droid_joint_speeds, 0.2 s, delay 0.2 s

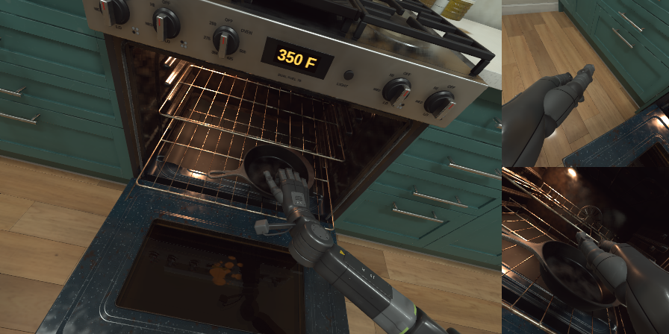R joints 23 46 -15 112 -23 -51 78, 606 -397 151, 52 -17 -84, 75 -37 55, 0, tips 64 95 80, 23 81 105, 5 85 111, -13 78 106, -32 69 91. L joints 33 27 1 142 22 -96 86, 529 228 284, 38 -57 -73, -69 -70 18, 0, tips 65 -96 80, 23 -81 105, 5 -84 111, -13 -79 106, -32 -68 91. Torso joints 20. Base. Head -28 22. Camera 320 -44 694, 54 -43 -73, -41 -89 22

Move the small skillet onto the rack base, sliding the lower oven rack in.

[0.63, -0.19, -0.39, -0.54, 0.29, 0.34, -0.17, 1.00, 0.000, 0.000, 0.000, 0.000, 0.000, 0.000, 0.000, 0.000, 0.000, 0.000, 0.000, 0.000, 0.000, 0.000, 0.000, -0.01, 0.00, 0.00, 0.00, 0.00, 0.00, 0.00, 1.00, 0.000, 0.000, 0.000, 0.000, 0.000, 0.000, 0.000, 0.000, 0.000, 0.000, 0.000, 0.000, 0.000, 0.000, 0.000, 0.001, 0.000, 0.000, 0.00, 0.00, 0.00]
